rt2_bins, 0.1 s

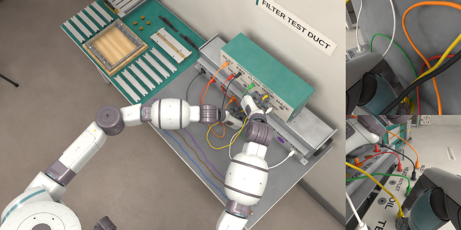R 1118 -94 276, 87 1 -49, -1 100 0, 0, tips 22 44 153, 24 71 155, 8 56 79. L 1099 -19 51, 88 18 -44, 0 92 39, 0, tips 20 -44 153, 24 -70 155, 9 -56 79. Base. Camera 546 -370 1479, 18 37 -91, 75 -65 -12

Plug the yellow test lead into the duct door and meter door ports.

0 128 128 129 128 128 128 255 128 128 128 128 128 128 128 128 128 128 128 129 128 128 128 255 128 128 128 128 128 128 128 128 128 128 128 128
